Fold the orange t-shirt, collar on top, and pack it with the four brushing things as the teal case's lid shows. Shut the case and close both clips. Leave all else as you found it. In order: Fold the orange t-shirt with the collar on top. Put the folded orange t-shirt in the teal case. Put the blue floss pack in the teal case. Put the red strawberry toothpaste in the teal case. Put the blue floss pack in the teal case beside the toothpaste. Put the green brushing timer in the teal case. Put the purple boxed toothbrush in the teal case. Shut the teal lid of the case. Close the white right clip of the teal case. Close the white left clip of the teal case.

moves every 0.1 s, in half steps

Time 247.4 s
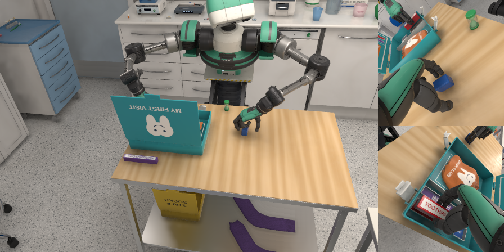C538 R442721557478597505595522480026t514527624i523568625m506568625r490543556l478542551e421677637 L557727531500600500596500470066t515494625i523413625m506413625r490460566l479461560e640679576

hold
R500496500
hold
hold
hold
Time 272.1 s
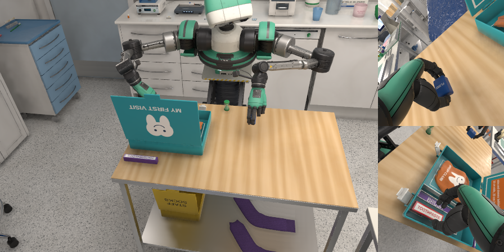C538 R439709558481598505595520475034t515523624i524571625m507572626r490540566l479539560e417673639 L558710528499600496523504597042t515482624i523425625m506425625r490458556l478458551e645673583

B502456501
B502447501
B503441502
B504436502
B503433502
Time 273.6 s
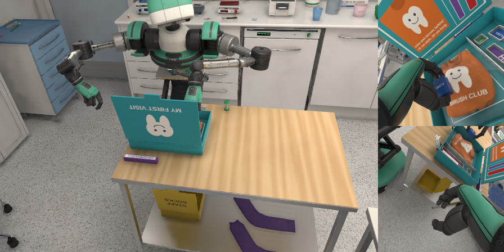C538 R372710567482598505595519476034t515523624i524571625m507572626r490540566l479539560e349673647 L492710538500600496522504598042t515482624i523425625m506425625r490458556l478458551e578673594

hold
hold
hold
hold
hold
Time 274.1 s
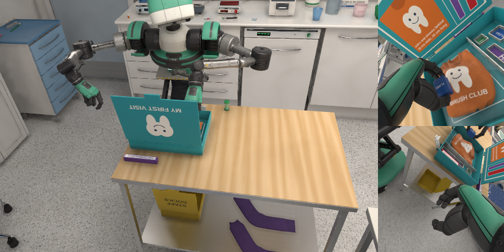C538 R373709567482598505595519476034t515523624i524571625m507572626r490540566l479539560e349673647 L493710538499600496522504597042t515482624i523425625m506425625r490458556l478458551e578673594

L486500498
L468498495
L447498492498500500500
L435498488498498500500
L425500487496498501500
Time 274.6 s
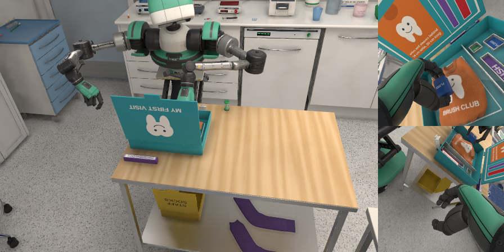C538 R373709567481598505595519476034t515523624i524571625m507572626r490540566l479539560e349673647 L484710536499600496522504598042t515482624i523425625m506425625r490458556l478458551e571674588

L420500484
L417500485e425496458
L417498485498498500500
L417498485496498501500
L415498485496498501500
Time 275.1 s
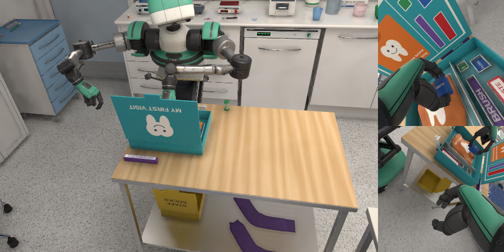C538 R373709567481598505595519476034t515523624i524571625m507572626r490540566l479539560e349673647 L461710532499600494520506598042t515482624i523425625m506425625r490458556l478458551e552674578

L411502484
L408504482496500499500e410496482
L410510482496500501500e413496487
L417512485
L437524488
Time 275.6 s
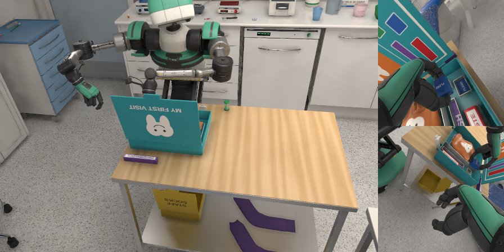C538 R373710567481598505595519476034t515523624i524571625m507572626r490540566l479539560e349673647 L439713528499600493519508598042t515482624i523425625m506425625r490458556l478458551e530674574

L457530491
L477538494498500502500
L488540498
L496528499
hold
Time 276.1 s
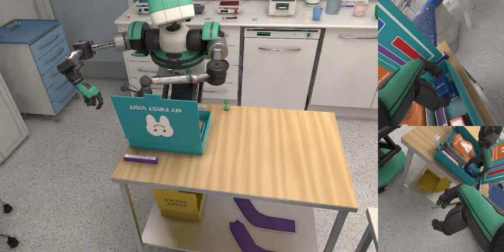C538 R373709567482598505595519476034t515523624i524571625m507572626r490540566l479539560e349673647 L435721527498600492519509598042t515482624i523425625m506425625r490458556l478458551e524678574

hold
hold
L500506500502502500500
L500514500504502499500
L500520498504502499500
L498518498504502499500
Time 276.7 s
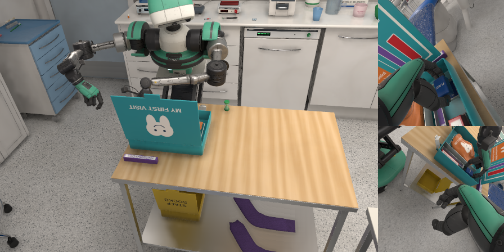C538 R373709567482598505595519476034t515523624i524571625m507572626r490540566l479539560e349673647 L435723527499600494521507598042t515482624i523425625m506425625r490458556l478458551e524679575

L500518498504502499500
L500516498504502499500
L500512500
hold
hold
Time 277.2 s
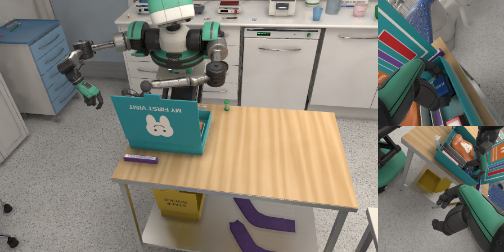C538 R373709567482598505595519476034t515523624i524571625m507572626r490540566l479539560e349673647 L435726526499600496522504598042t515482624i523425625m506425625r490458556l478458551e523680575

hold
L500500502502500502500
L500498502
L500498502502500502500
L500496502502500502500
L500498502501500504500e506494501
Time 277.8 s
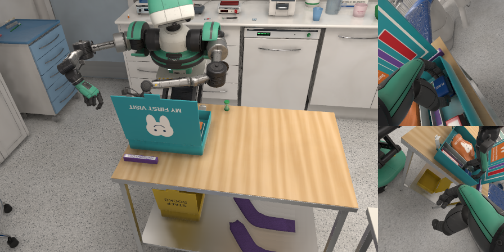C538 R373709567482598505595519476034t515523624i524571625m507572626r490540566l479539560e349673647 L434726527497600497522503598042t515482624i523425625m506425625r490458556l478458551e524680575

L500498502499500504500
L502498502499500504500
hold
L500504502
L498508500
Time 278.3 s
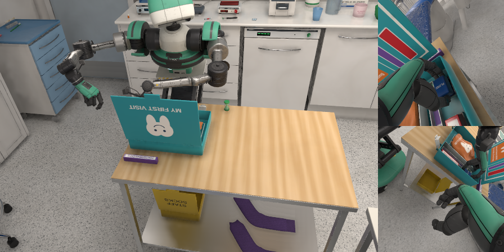C538 R373709567482598505595519476034t515523624i524571625m507572626r490540566l479539560e349673647 L434726527495600497522504598042t515482624i523425625m506425625r490458556l478458551e525680575

hold
hold
hold
Lt500494500i501503500m499503500
Lt500498500i500501500m500501500
Lt500501500i500499500m500499500
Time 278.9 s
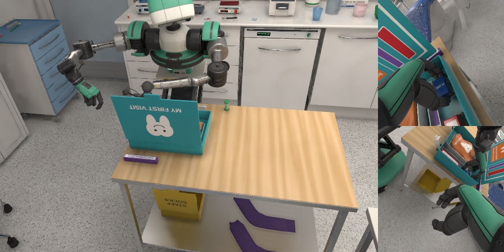C538 R373709567482598505595519476034t515523624i524571625m507572626r490540566l479539560e349673647 L434727527495600497522504598044t515483624i524424625m506424625r490458556l478458551e525680575

hold
Lt500502500i500498500m500498500
Lt500502500i500497500m500497500
hold
Lr500500503l500501502
Lm500499500r500501504l501503503
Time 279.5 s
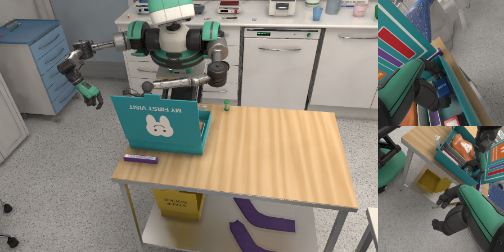C538 R373709567482598505595519476034t515523624i524571625m507572626r490540566l479539560e349673647 L434727527495600497522504598049t514485624i524421625m506421625r490458558l478459552e525680575

Lr501503504l501502505
Lr500501505l500501503
Ll500500502
Lr500500504l500500502
Lr500500502l501501502
L502494502i500499500r500500502l501500502
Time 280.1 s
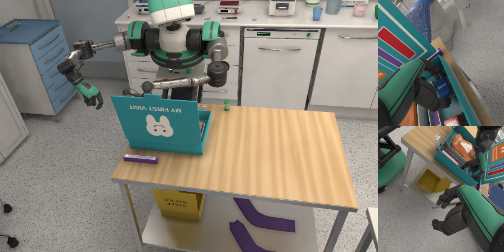C538 R373709567482598505595519476034t515523624i524571625m507572626r490540566l479539560e349673647 L434727527495600497522504598050t514486624i524421625m506420625r490460564l478461558e525680575

L502486502l501500502
L500472500r500500501
L500462500l500500501
L502454502500502498500
L505454505499504494500
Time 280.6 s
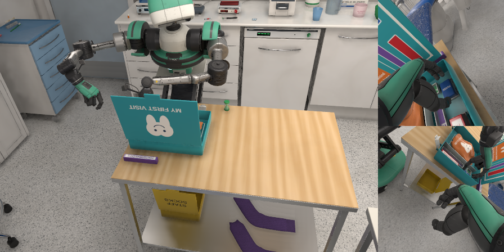C538 R373709567482598505595519476034t515523624i524571625m507572626r490540566l479539560e349673647 L434720527496600497522504597050t514486624i524420625m506420625r490460566l479461560e525678575

L507456505499504494500
L507466507499504494500
L507478505
hold
hold
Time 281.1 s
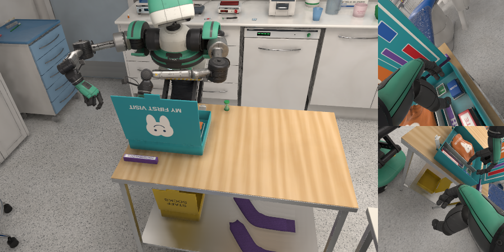C538 R373709567482598505595519476034t515523624i524571625m507572626r490540566l479539560e349673647 L436713528499600497525503597050t514486624i524420625m506420625r490460566l479461560e526674574

hold
L513494506500506500500
L529486510498514498500e538490500
L548478517496524497500e562488501
L559474523497530495500e578488506
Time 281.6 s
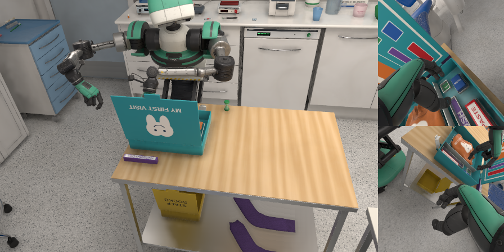C538 R373709567482598505595519476034t515523624i524571625m507572626r490540566l479539560e349673647 L443710531500600495536505593050t514486624i524420625m506420625r490460566l479461560e532673574

L569472527499534496500
L574470530499536494500
L576472532499538494500
L576476534497540495500
L576484534499540496500
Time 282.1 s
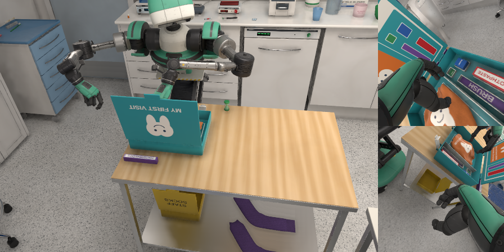C538 R373709567482598505595519476034t515523624i524571625m507572626r490540566l479539560e349673647 L459704537502600491561505579050t514486624i524420625m506420625r490460566l479461560e555672579

L578490534497538493500
L578496534497538493500
L577498536495538495500e582496557
L577500536494538497500
L577498536494538497500
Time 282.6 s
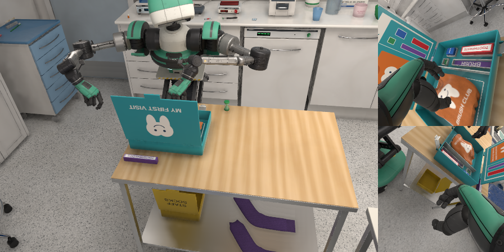C538 R373709567482598505595519476034t515523624i524571625m507572626r490540566l479539560e349672647 L480703546503599484585506552050t514486624i524420625m506420625r490460566l479461560e576672592

L577500538495540495500
L577500538493540495500
L577500538493538495500
L577500538495538495500
L577500540494538497500
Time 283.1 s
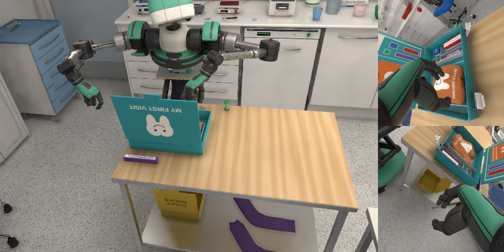C538 R373709567482598505595519476034t515523624i524571625m507572626r490540566l479539560e349673647 L499703556501597476598505521050t514486624i524420625m506420625r490460566l479461560e591671611

L577500540494538497500
L577500542495538495500
L577500542495538495500
L574500544493540495500
L574502544492538497500
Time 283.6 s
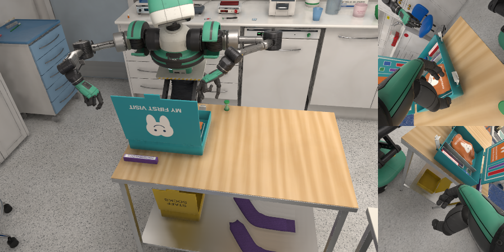C538 R373709567482598505595519476034t515523624i524571625m507572626r490540566l479539560e349673647 L517703566495595470599501488050t514486624i524420625m506420625r490460566l479461560e599667632

L572510547494534497500e511496576
L569520549498528500500i500501500e506498578
L565534548498524502500
L560544548498520500500
L549542540498516500500
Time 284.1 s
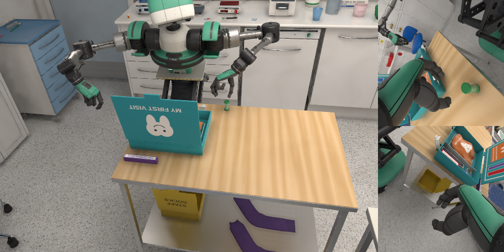C538 R373709567482598505595519476034t515523624i524571625m507572626r490540566l479539560e349673647 L533710578489594467595500467050t515486624i524421625m506420625r490460566l479461560e601665652

L534532529500512500500
L520518517
hold
hold
hold
hold
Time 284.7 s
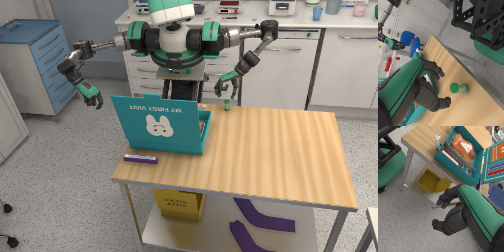C538 R373709567482598505595519476034t515523624i524571625m507572626r490540566l479539560e349673647 L536713581488594468593500464050t515486624i524421625m506420625r490460566l479461560e600664658

L502504500
L506510501t501499500
L508518501m500501500
L510522502i500502500m500502500
L506524501t500496500l500500499
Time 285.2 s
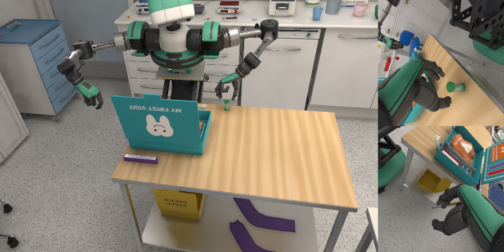C538 R373709567482598505595519476034t515523624i524571625m507572626r490540566l479539560e349673647 L538716581488594468593500464049t515485624i524421625m506421625r490460566l479461560e600664658

L504526501t500498500m500502500l501500500
L502526500t500497500i500501500
L502524500t500494500i500503500m500503500r500500498l500499498
L500520500t500499500i500501500m500501500r500500501l500499500
L500516502t500495500i500503500m500503500r500500499l500500499
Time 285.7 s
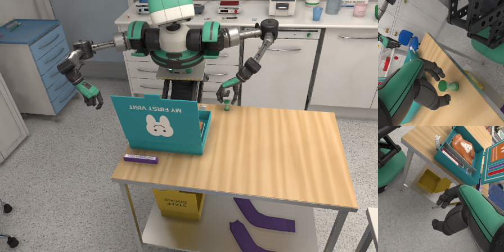C538 R373709567482598505595519476034t515523624i524571625m507572626r490540566l479539560e349673647 L539723581488594468593500464040t515479624i524424625m506424625r490460565l479461558e600664658

Lt500502500i500501500m500500501r500500501l500500501
Lm500500501
Li500499500m500499500l500500501
hold
hold
Lt500495500i500506500m500507500
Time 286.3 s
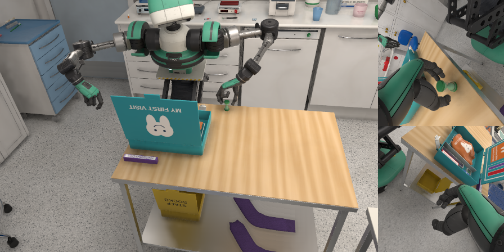C538 R373709567482598505595519476034t515523624i524571625m507572626r490540566l479539560e349673647 L538724581488594468593500464041t515481624i524425625m506425625r490460566l478461559e600664658

Lt500489500i500512500m500512500
Lt500488500i500512500m500512500
Lt500496499i500502499m500501499
Lt500501500i500501500m500501500
Lt500497499i500503499m500503499
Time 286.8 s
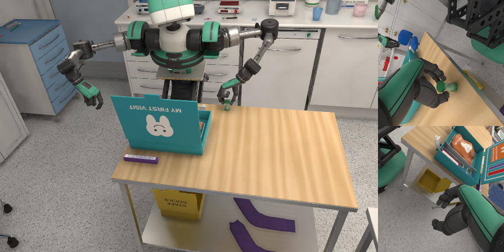C538 R373709567482598505595519476034t515523624i524571625m507572626r490540566l479539560e349673647 L538724581488594468593500464024t515473624i524434625m506434625r490460566l478461559e600664658

Lt500492498i499506499m500506498r500500497l501500497
Lm500505498
Lm500504499r500500497
Lr500500497l501500498
Ll501499498
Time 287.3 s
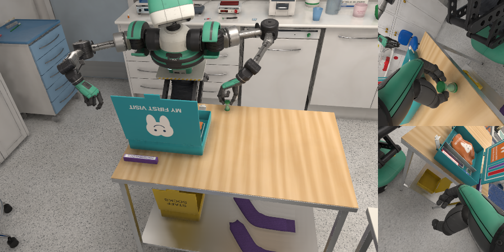C538 R373709567482598505595519476034t515523624i524571625m507572626r490540566l479539560e349673647 L538724581488594468593500464021t515472624i523436625m506436625r490460562l479461556e600664658

Lr500500497l500500498
Lr500500497l500500498
hold
L500496500r500499497l500499498
L500492500
L500486500
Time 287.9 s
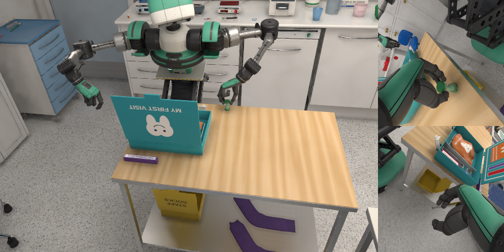C538 R373709567482598505595519476034t515523624i524571625m507572626r490540566l479539560e349673647 L538723581488594468593500464021t515472624i523436625m506436625r490459558l479460552e600664658

L500484500r500499499l500499499
L500480500
L500480500
L500480500r499499499l500499499
L500482500
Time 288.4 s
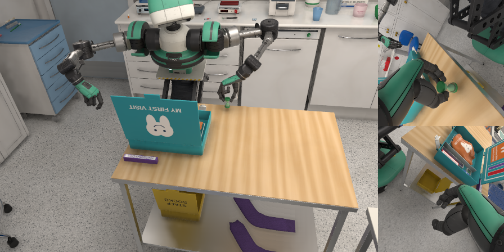C538 R373709567482598505595519476034t515523624i524571625m507572626r490540566l479539560e349673647 L538719581488594468593500464021t515472624i523436625m506436625r490458557l478459551e600664658

L500484500
L500488500
hold
hold
hold
L498482498
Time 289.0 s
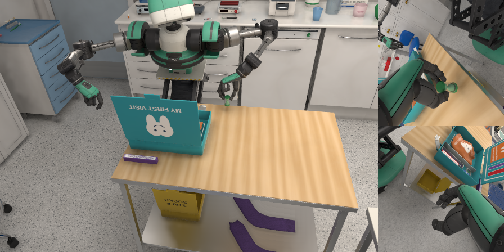C538 R373709567482598505595519476034t515523624i524571625m507572626r490540566l479539560e349673647 L538716581488594468593500464021t515472624i523436625m506436625r490458556l478458551e600664658

L494462497
L487440492500498500500
L481434489500496500500
L474444484500494500500
L469460479500494500500
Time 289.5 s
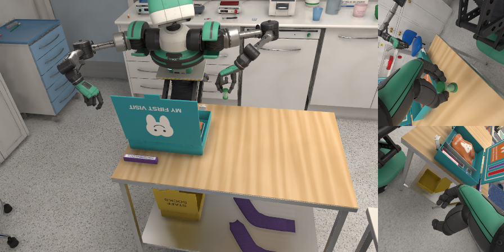C538 R373709567482598505595519476034t515523624i524571625m507572626r490540566l479539560e349673647 L535704578489594468594500466021t515472624i523436625m506436625r490458556l478458551e600664655

L460478474500496500500
L450488470500496500500
L439494464500496500500
L431492461498496500500
L425494458498496500500
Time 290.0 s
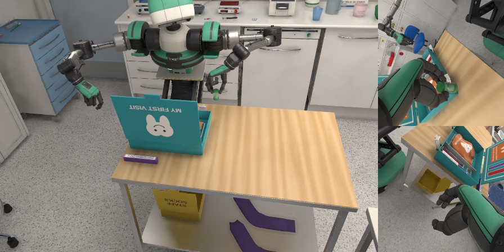C538 R373709567481598505595519476034t515523624i524571625m507572626r490540566l479539560e349673647 L522700570490594468595500470021t515472624i523436625m506436625r490458556l478458551e600666638

L422494456498494500500
L418496453
L416496453500496502500
L418498453500496502500
L422500454498494500500e454508414
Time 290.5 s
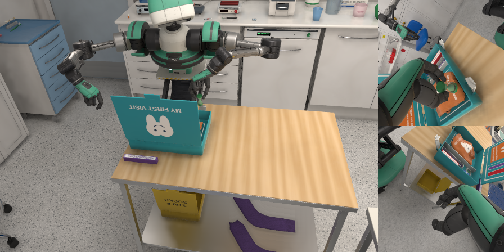C538 R373709567481598505595519476034t515523624i524571625m507572626r490540566l479539560e349673647 L502699559491594468596500473021t515472624i523436625m506436625r490458556l478458551e593671614

L426500454
L428498455498496500500
L428502453
L427502450498498502500
L425504450498498502500
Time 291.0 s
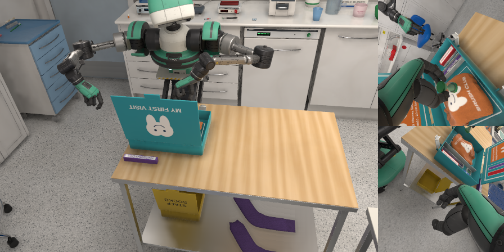C538 R373709567481598505595519476034t515523624i524571625m507572626r490540566l479539560e349673647 L483699547492594468597500476021t515472624i523436625m506436625r490458556l478458551e579672595

L425504450498496500500
L427506450e433494449
L429506449
L433508449498498500500
L435512452
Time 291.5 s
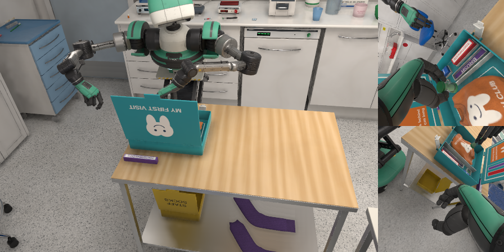C538 R373709567481598505595519476034t515523624i524571625m507572626r490540566l479539560e349673647 L465701535493594468598500478021t515472624i523436625m506436625r490458556l478458551e561672582

L438512454498496502500
L442514457
L447516460496498499500
L453522462
L462536468
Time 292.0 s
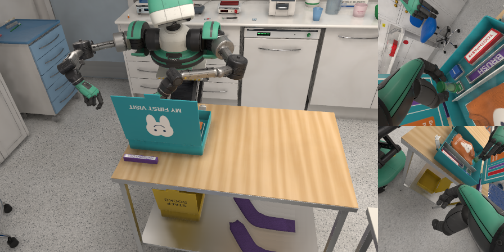C538 R373709567481598505595519476034t515523624i524571625m507572626r490540566l479539560e349673647 L450704524494594467598500480021t515472624i523436625m506436625r490458556l478458551e545673576

L470552473e465516493
L477552478e474516496
L484540485e482514497
L493522493
hold
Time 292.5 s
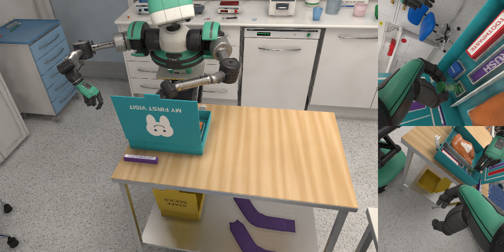C538 R373709567482598505595519476034t515523624i524571625m507572626r490540566l479539560e349673647 L445715520494594467598499480021t515472624i523436625m506436625r490458556l478458551e539677575

hold
hold
hold
L502502498502500502500
L505504497503500505500
L507506495503498505500
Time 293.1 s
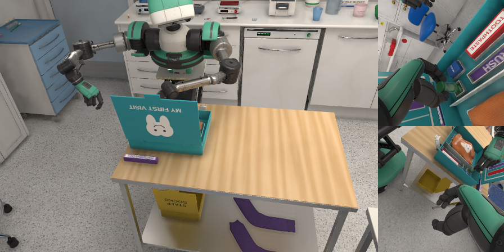C538 R373709567482598505595519476034t515523624i524571625m507572626r490540566l479539560e349673647 L445716519492594467598501480021t515472624i523436625m506436625r490458556l478458551e539678575

L505506497501500504500i500503500m499505498r500499500
L502510500502500502500
L500512500
L500508500
hold
